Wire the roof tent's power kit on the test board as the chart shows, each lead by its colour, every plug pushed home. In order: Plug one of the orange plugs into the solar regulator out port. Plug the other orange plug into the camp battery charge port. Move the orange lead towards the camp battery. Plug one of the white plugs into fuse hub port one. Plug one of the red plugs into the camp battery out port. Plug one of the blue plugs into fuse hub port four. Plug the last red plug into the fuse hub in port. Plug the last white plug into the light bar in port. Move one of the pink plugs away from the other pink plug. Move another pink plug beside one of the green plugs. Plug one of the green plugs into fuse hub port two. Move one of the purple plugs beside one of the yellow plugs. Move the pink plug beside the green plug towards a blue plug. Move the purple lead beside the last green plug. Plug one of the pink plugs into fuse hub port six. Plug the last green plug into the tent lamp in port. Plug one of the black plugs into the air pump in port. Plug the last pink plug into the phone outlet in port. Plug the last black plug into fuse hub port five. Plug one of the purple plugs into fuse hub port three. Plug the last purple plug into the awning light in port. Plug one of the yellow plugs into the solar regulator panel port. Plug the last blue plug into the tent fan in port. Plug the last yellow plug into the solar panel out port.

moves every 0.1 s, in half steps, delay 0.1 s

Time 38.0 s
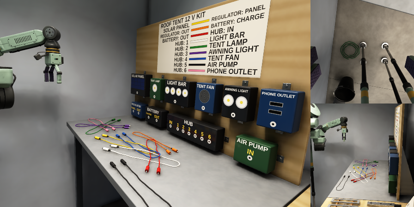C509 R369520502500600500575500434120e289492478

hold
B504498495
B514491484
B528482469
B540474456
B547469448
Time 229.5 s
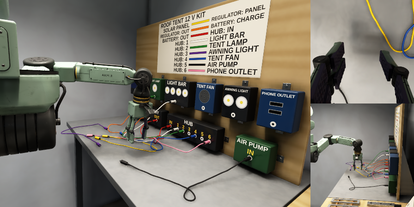C509 R484567441492599511578500563053e400505420

R412506568500448500500e457502475
R412506570500448500500e462500476
R409506573500448500500
R407506572500450500500
R407504572500452500500
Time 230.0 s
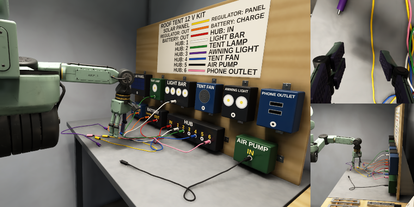C509 R459568462489599504536500593053e387507413

R405506574501452502500e485504490
R406506576502456501500e489502493
R407504574502460501500e493506496
R417504564502468499500e496510499
R432504554502476499500e501508504
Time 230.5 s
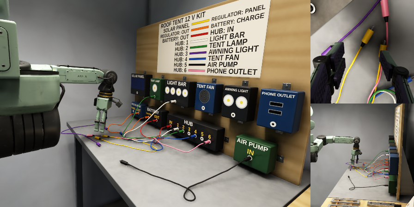C509 R436569479488599500500500600053e384508411

R453504539502486499500e504506505
R472502525501494502500
hold
R499500502
hold
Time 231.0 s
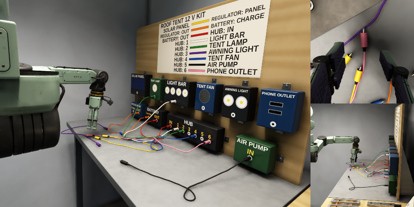C509 R425570488488599498488500599053e385510412

hold
R507508504502498499470
R515518508500496500500
R520534511500494500500
R517544509500492500500
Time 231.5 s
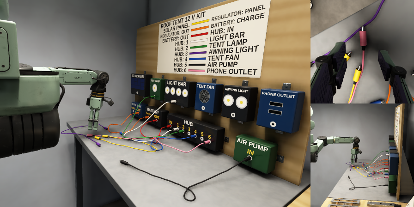C509 R427573489488599498486500599041e387512414

R511544507
R505536503500496500500
R502524501
R500516500
R496508499
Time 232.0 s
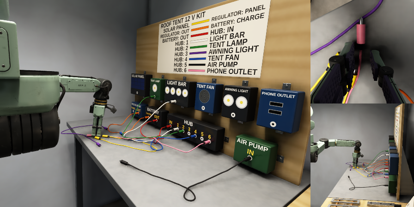C509 R429581490488599498482500598023e388516415

R491502497e491494492
R484500494e489492491
R479502494
R482502497
R489502497
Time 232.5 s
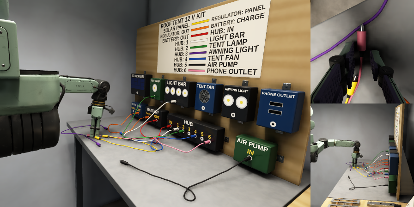C509 R426582489488599498482500598023e385516414

R493502498
hold
hold
hold
R498502501500500500476
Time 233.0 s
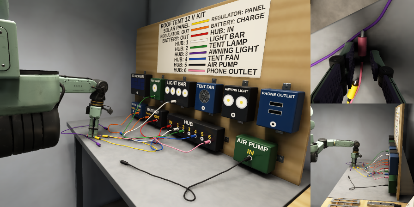C509 R425582489488599498482500598023e385516413

hold
hold
hold
hold
hold
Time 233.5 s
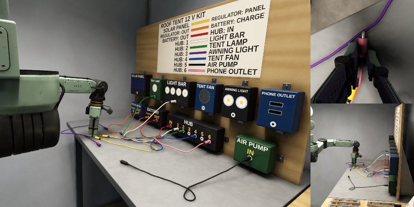C509 R425583489488599498482500598012e384516413

hold
R502482499
R502460499500502500500
R500424500500510500500e502460491
R500396500500520500500e505446490
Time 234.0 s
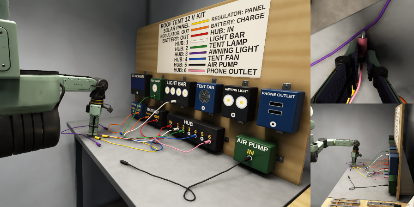C509 R425577489488599498483500599011e385512412

R504378493500528500500e507440488
R511374486500532500500e506442484
R521380473500536500500e506444484
R534386459498538501500e504446480
R547404440498538501500
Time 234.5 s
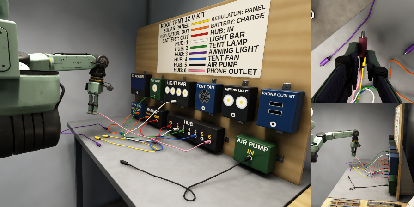C509 R427549486488599502507499600011e386500409

R557414427498540501500
R566432420498542501500e495490489
R573440416498544501500
R577454416498544501500e504504505
R583460415498546501500
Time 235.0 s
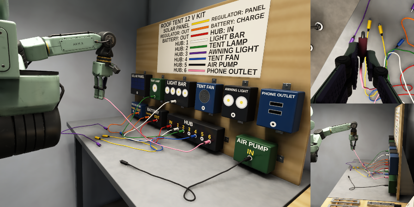C509 R444526465489599507546499589011e385492405

R586470416498546499500
R588476417498546499500
R590480417498548499500
R588480417498548501500
R592480416498548501500
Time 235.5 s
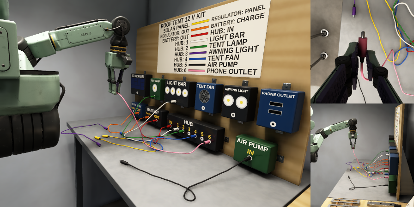C509 R463519446492599510575500566011e390491408

R591480419498548499500e559502537
R590480417499548498500e568504538
R589482419499548498500e572494531
R591484419498548501500e578484525
R593488420498548501500e583484521
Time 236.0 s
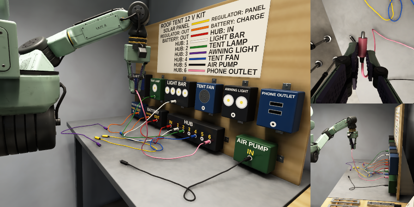C509 R489514423497599513597500523011e410489418

R596498421499548498500e589488519
R597506427499548498500e591492517
R600514430499548498500e598496515
R601522434499546498500e601502510
R603530438499544498500e602508507
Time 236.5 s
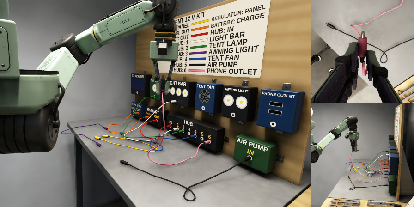C509 R514514403502599513598501480011e435486421

R603536440499544498500e602510501
R606538441499542498500
R608540443499542498500
R610540448499540498500
R612540456499538498500e602522478
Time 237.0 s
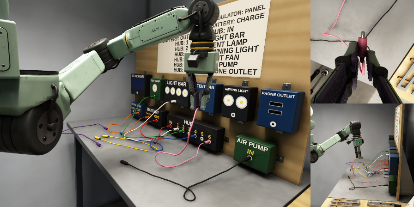C509 R538523389506599511585501448011e458489420

R618538469499536498500e598522471
R623536486499536498500e594526466
R623532513501532498500e585528464
R617526536501528498500e575530465
R600518548501518496500e561522467
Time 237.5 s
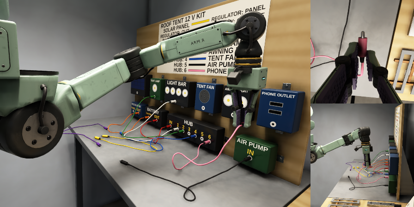C509 R569532383508599508564501423011e484495412

R581514547e549516469
R556508540501502498500e532508476
R531504528
R513500517
R504502507
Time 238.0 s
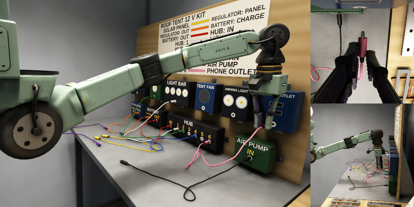C509 R587535392510599507557500418011e496499404

hold
hold
hold
hold
hold
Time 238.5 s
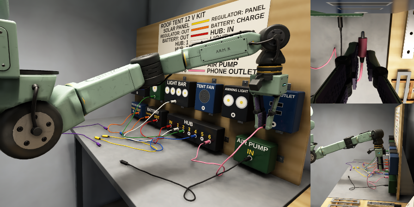C509 R588535392510599507557500418011e496499405

hold
hold
R507500508
R515500516
R520500517
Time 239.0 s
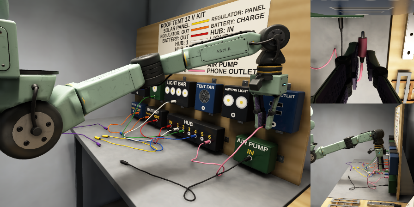C509 R588535394510599507557500418011e496499404

R518500511
R513500509
R513500509
R513500509501500498500
R512500507
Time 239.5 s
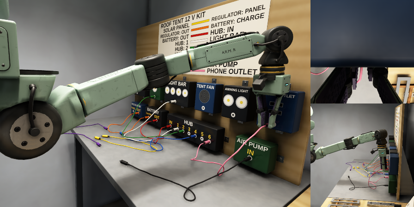C509 R592535396510599507557500418011e500500401

R513500509503498495500
R515500510504498493500
R513500509504500493500
R511498509
R508498506503500495500
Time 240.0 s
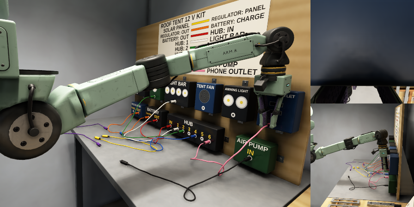C509 R594535398512599508557500418011e501500401

hold
hold
R503498503501500498500
R500498500500500500512
R498498499
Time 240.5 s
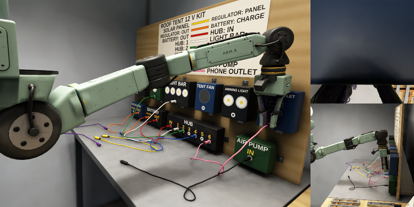C509 R594535398512599508558500418013e501500401

R498500499
hold
R500498500
R492486494501500498500
R479472485501500498530
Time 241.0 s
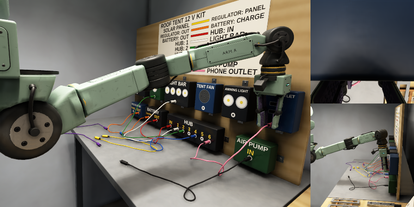C509 R593534397512599509557500418023e500499401

R450464465501496498500e457472525
R421468451500488500500e442468536
R398488457500474500500e426474547
R387510477499460502500
R385530499497452503500
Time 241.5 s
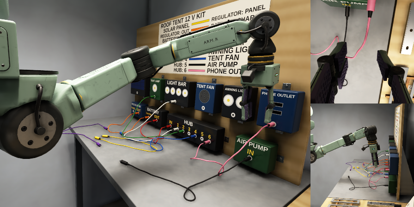C509 R573529388512598512570500429054e484493411

R390538516497448503500
R395542527497444503500e414502542
R398544530497442503500e415500536
R405544530497442503500e419502528
R407544530496442501500e419506524
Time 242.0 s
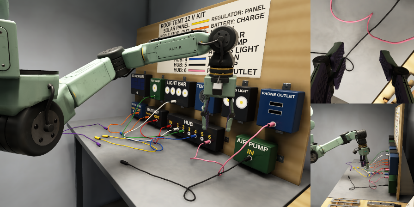C509 R549538393506599515594499465053e466494420

R407544532496440501500e418504520
R407542532499440502500
R407542532499440502500
R407544530498440501500
R405544530496442501500
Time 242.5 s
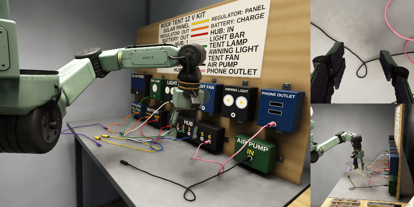C509 R523551402498599514598499522053e440496426

R405544530496442501500e407506496
R405544530498444501500
R405542530500446500500
R398546535498448501500
R400546534498452501500
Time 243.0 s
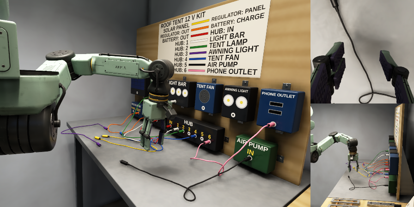C509 R498562410493599510575499566053e414499423

R409542529498460501500e407512469
R424534525500470500500e426510470
R446522516501482502500
R467516510
R487508504
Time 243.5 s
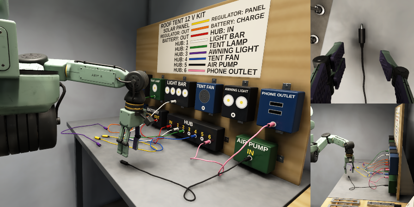C509 R481570415491599507558499582053e397502418

R496502501500500500500
hold
hold
R501510502500500500470
R501522504
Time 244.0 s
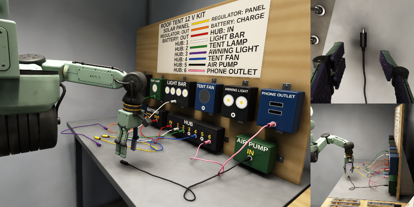C509 R480570415491599507558499582053e396503417

R503538503500498500500
R502546501
R501542502
R500534500500500500500
R500522500
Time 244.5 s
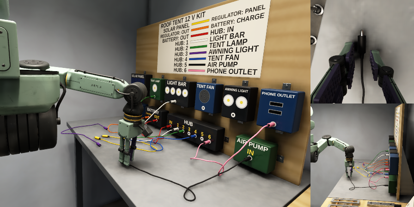C509 R480580416490599507557500582023e397507419

R500514500500500500476
R500506500
hold
hold
hold
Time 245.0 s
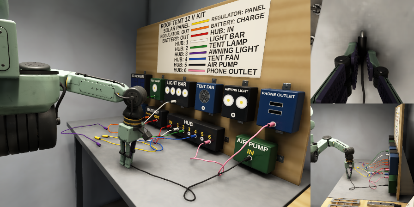C509 R480582416490599507557500582012e397509420

hold
hold
hold
hold
hold
R500486500e501486496
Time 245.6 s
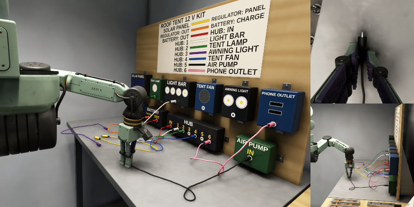C509 R480583416490599507557500582011e397509420

R501466502500502500500
R506438505500518500500
R515422508500536500500
R534426517500552500500
R552442526501558502500
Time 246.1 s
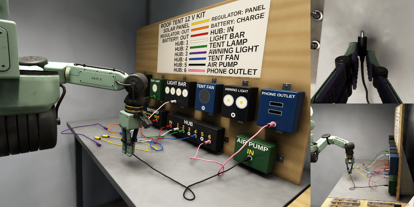C509 R482569417492599509570499572011e397504418

R564462533501560502500e553496524
R569478534500562500500e557502525
R566490532500562500500e551512524
R566496532500564500500e549518523
R566502532501562498500e547520519
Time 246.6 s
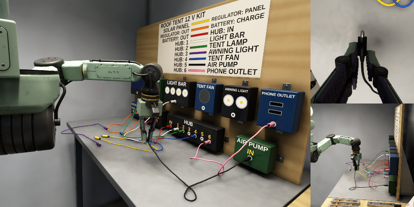C509 R499562426496599511597501524011e409504424

R564504533501562498500e547520517
R564502533501562498500e544520516
R566502532502564499500e548518515
R566504532500562500500e552520514
R566504532500560500500e552518512
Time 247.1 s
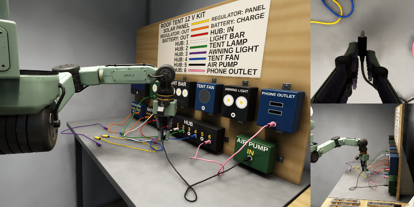C509 R515563434503599511595500469011e422509428

R569508536501562498500e557520510
R574510538501562498500e557520508
R577514542501558498500e564520506
R578520544502552499500e572522504
R571526543502534499500e569522500
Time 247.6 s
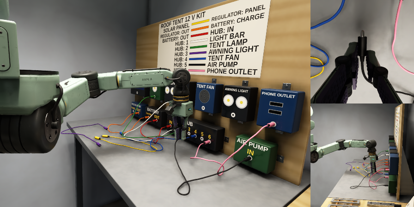C509 R536566445509599507563500422011e442516431

R563528542e564520498
R545522531501504498500e545512497
R526514517
R511506509
R503502503
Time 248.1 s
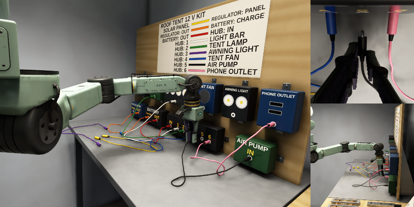C509 R546571452510599506557500418011e452518430

hold
hold
R508498506
R515498510500498500500
R520500511
R515500510
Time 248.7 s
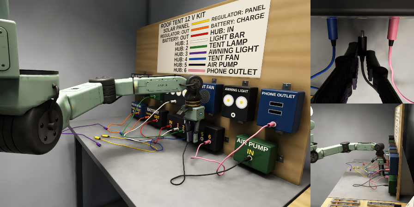C509 R549570453510599506558500418011e455519430

R514500511502500499500
R513500509
R513500509
R513500509501500498500
R513500509503500495500
